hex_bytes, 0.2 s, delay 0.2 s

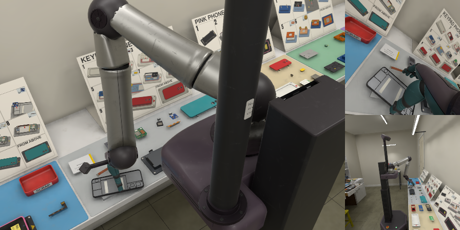R -202 866 701, 0 100 -1, -38 0 93, 96, tips 15 -8 124, 21 102 125, 4 102 125, -13 102 122, -28 101 104. Base. Camera 904, -1 66 75, 100 2 0

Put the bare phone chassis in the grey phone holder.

8007F984280280180C01A800800800800800800800800800800800800800800800800800800
